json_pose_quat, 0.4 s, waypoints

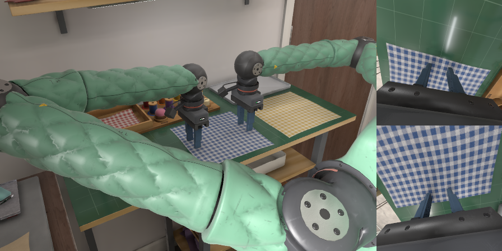R 570 -35 18, 0 0 -100, 100 -1 0, 38. L 577 163 17, 0 0 -100, 100 -1 0, 38. Base. Camera -142 564 574, 75 -40 -52, -49 -87 -4
{"right": {"position": [0.570, -0.035, 0.018], "rotation": [0.001, 0.712, 0.702, -0.001], "gripper": 0.038}, "left": {"position": [0.577, 0.163, 0.017], "rotation": [0.002, -0.712, -0.703, 0.000], "gripper": 0.038}, "base": [0.000, 0.000, 0.000]}

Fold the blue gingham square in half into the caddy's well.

{"right": {"position": [0.570, -0.035, 0.015]}, "left": {"position": [0.577, 0.163, 0.015]}}
